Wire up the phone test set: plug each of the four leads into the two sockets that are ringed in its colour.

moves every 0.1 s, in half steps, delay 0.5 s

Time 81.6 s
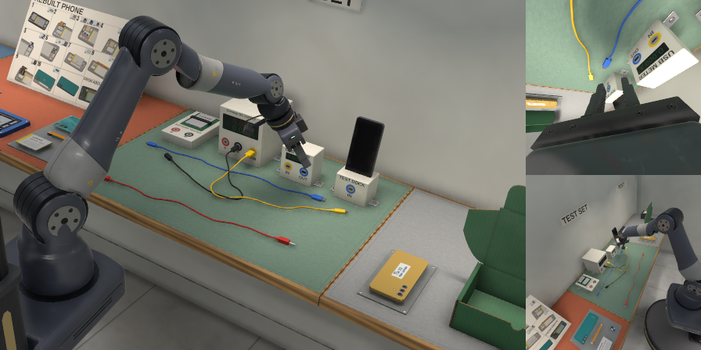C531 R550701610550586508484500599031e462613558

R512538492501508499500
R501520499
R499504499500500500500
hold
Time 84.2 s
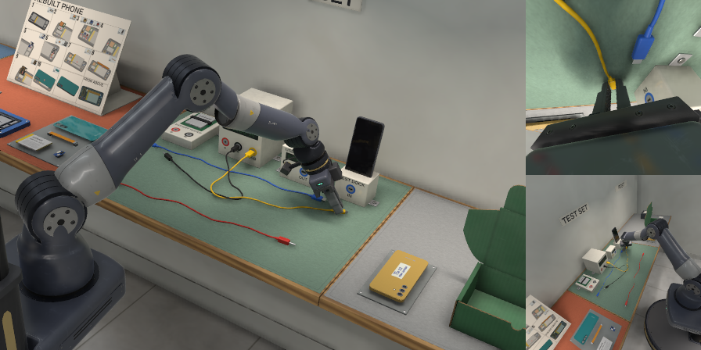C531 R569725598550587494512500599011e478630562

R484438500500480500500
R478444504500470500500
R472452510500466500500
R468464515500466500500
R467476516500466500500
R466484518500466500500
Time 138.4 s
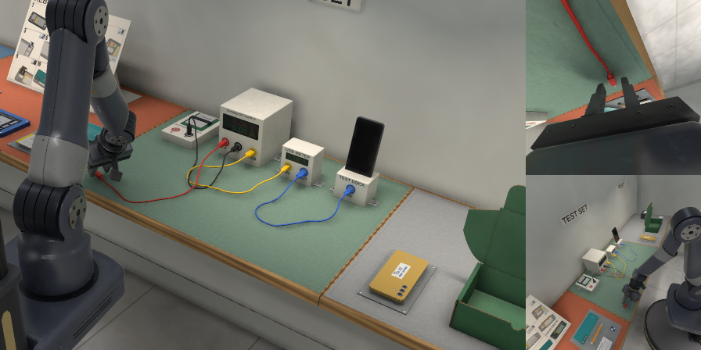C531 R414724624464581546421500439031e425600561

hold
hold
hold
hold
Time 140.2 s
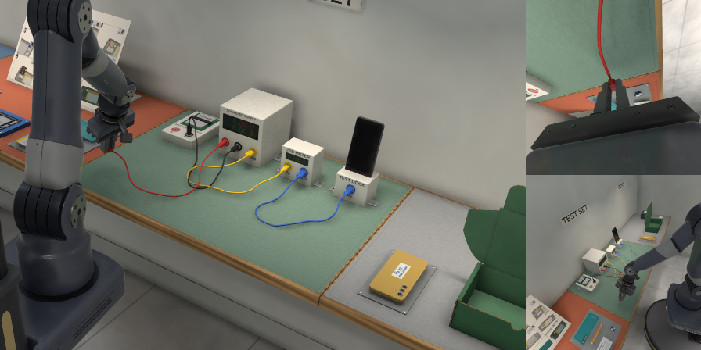C531 R421707631483592535438518424011e419595548

R526492528494480468500
R526492528494480468500
R524494527493480469500
R527492527493480469500
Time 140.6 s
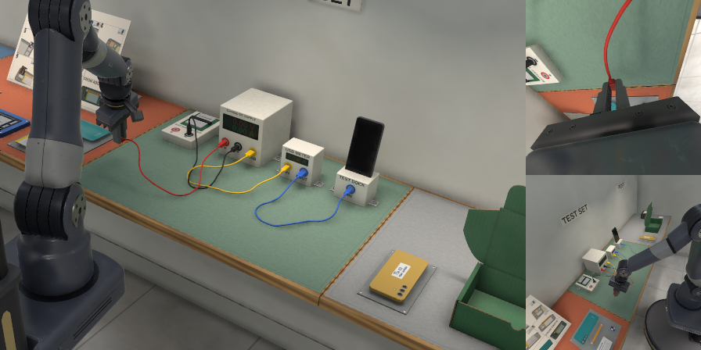C531 R428704637501596529457526414011e419596553

R526492525495480469500
R523494526495480469500
R524494527494480468500
R523494528494480468500
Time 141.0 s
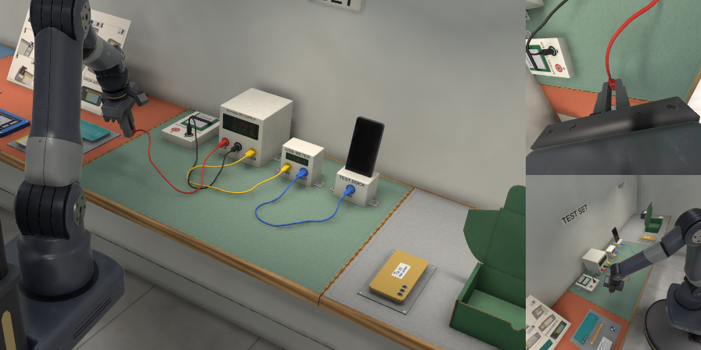C531 R433703643518595526475530408011e417598557

R524494527493480469500
R524494527493478469500
R524496527494480468500
R526496528494480468500
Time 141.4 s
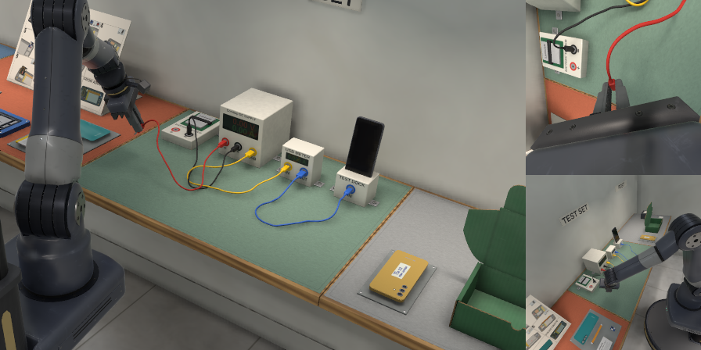C531 R439701650538589525500527404011e415601565

R527498530495480469500
R529500531494478468500
R529506534493480469500
R529514534494480471500
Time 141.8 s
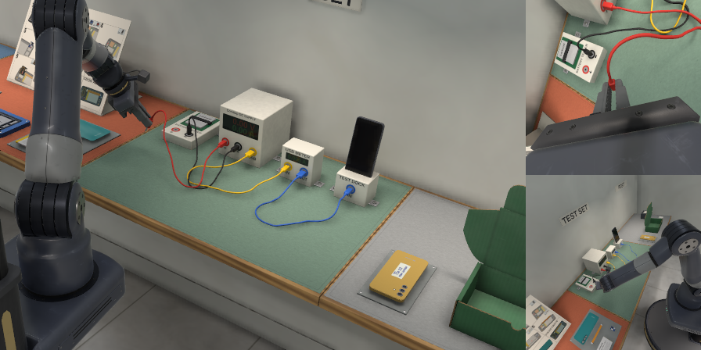C531 R443701656552581527518521404011e414604569

R526524525496484478500
R518528516499492486500
R510518506500496494500
hold
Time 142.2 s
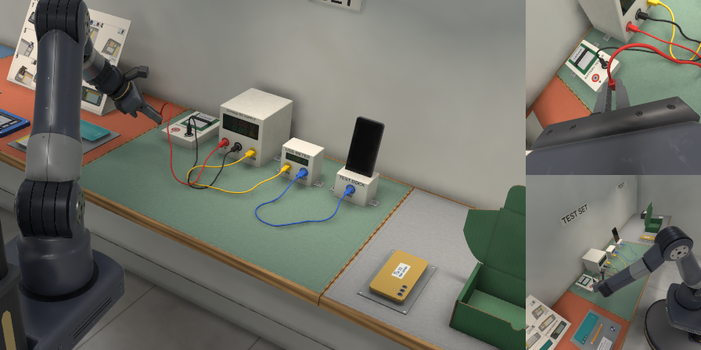C531 R450701664567567533539507408011e413609577

hold
hold
hold
R505500515
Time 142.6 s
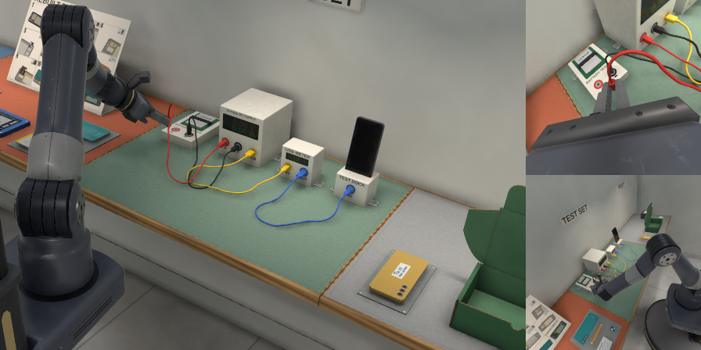C531 R454707668571559537547500412011e413614583

R508500534
R510502543500502500500
R511502547
R511506542
R508508534501500501500
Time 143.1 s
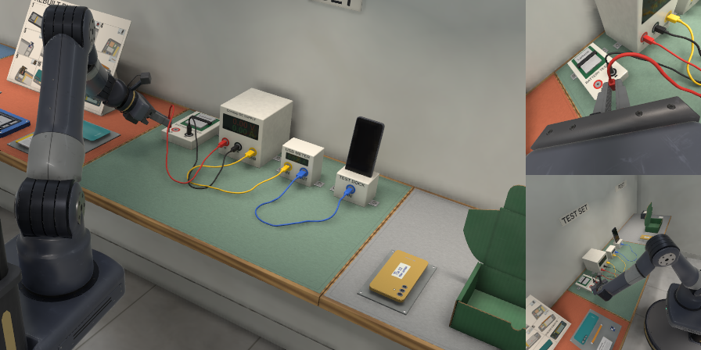C531 R454706669571559538547500412011e414615584

R504510520
R502512510
R501514501
R501514499
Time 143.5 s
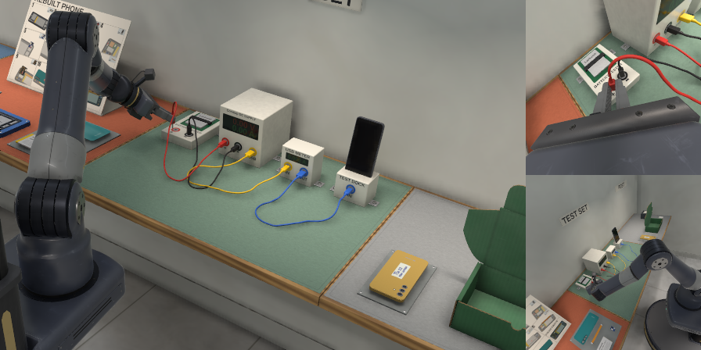C531 R456707677572559537546500411011e414620589

R500512497
R500514497
R500516497
R500520497
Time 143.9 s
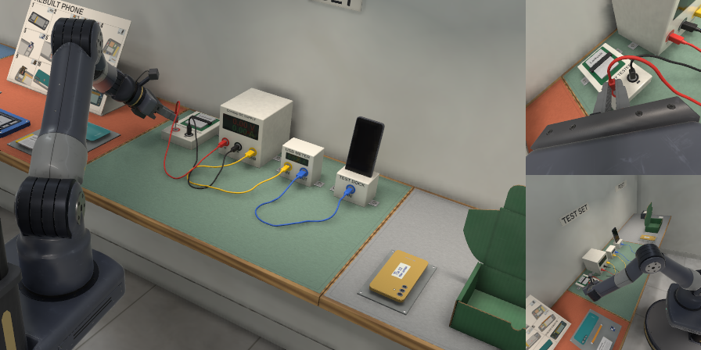C531 R457710683571560537546500411011e415625593

R500522497
R501526499
R501530499
R501530499
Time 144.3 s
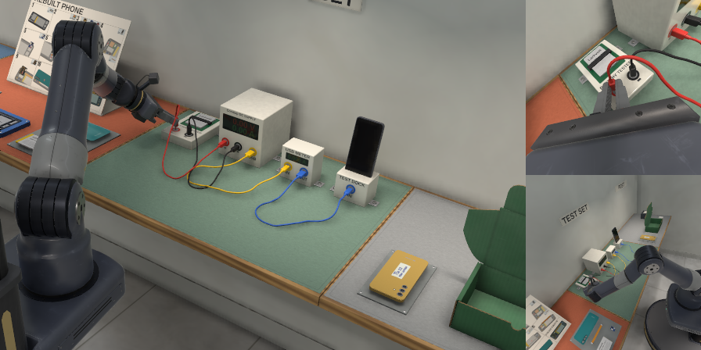C531 R457713683572559537546501411011e415626594

R501530499
R501528499
R501516499
R501504499
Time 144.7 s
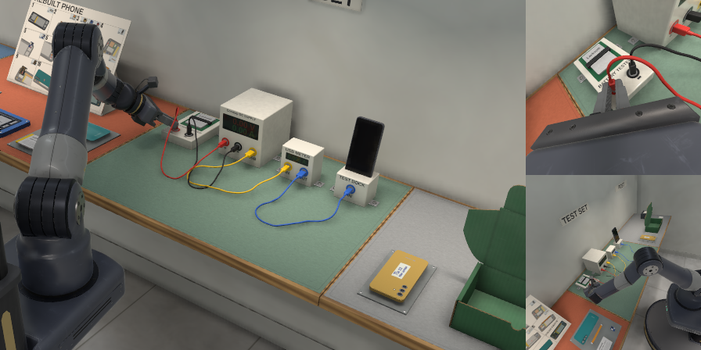C531 R457715683572558537546501411011e415627595

R501498499
R501496499
R500494497
hold
